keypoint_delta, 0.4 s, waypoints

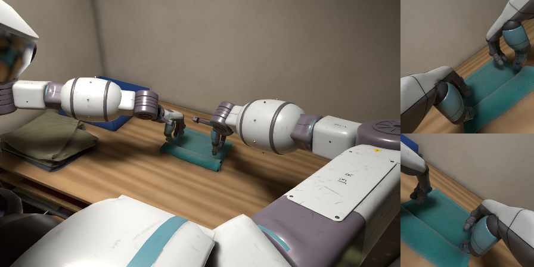R 121 621 769, -4 100 1, 29 1 96, 31, tips 21 33 153, 30 84 154, 6 84 154. L -57 618 814, 8 99 7, -50 10 -86, 32, tips 21 -32 153, 30 -84 155, 6 -84 154. Base. Camera 683, 5 58 81, 100 -9 0

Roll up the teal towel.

R470502426514505543511490533t500500500i500499500 L475513447513502520516488526t500500500i500500500m500500500 B500500500
